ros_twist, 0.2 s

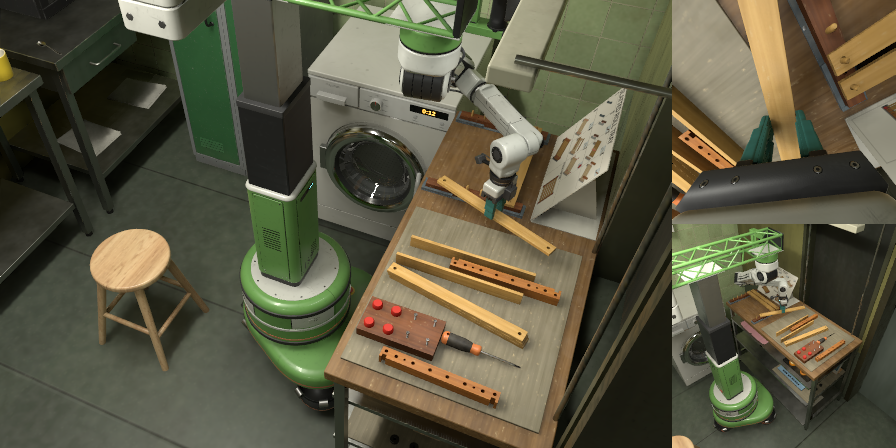R 548 89 949, 1 0 -100, 39 92 0, 33. Base. Camera 673 -1288 2311, -28 62 -73, 91 40 -1

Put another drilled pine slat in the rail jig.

twist: {linear: {x: -0.057, y: 0.273, z: 0.001}, angular: {x: 0.00, y: 0.01, z: -1.21}}
gripper: {position: 0.000}
cmd_vel: {linear: {x: 0.000, y: 0.000}, angular: {z: 0.00}}
